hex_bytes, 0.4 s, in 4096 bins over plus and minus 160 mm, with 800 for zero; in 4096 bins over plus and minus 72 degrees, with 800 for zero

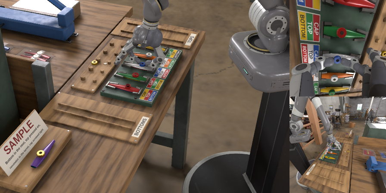R -2 951 1477, -16 99 4, -95 -16 25, 18, tips 0 -22 157, 30 95 176, 0 19 160, -30 95 176. Base. Camera 976, 0 60 80, 100 -1 0

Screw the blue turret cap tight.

7FB7FC8077FA741C7BFB2800800800800800800800800800800800800800800800
